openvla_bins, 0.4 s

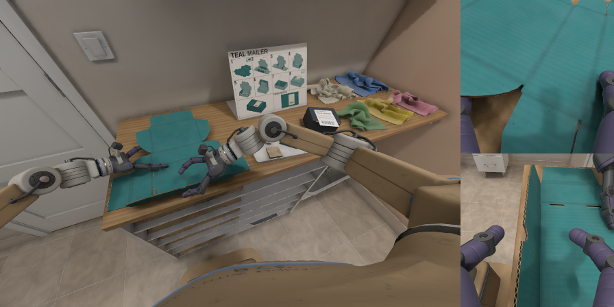R -142 88 478, -83 53 16, -33 -71 62, 69, tips 0 -44 146, 0 42 147. L -301 6 614, 65 -23 73, 70 55 -45, 126, tips 0 75 146, 0 -74 147. Base. Camera 482, 0 -65 -76

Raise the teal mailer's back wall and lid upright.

100 101 148 144 161 100 142 128 128 128 128 128 128 128 128 128 128 128 128 239 128 128 128 128 128 128 128 128 128
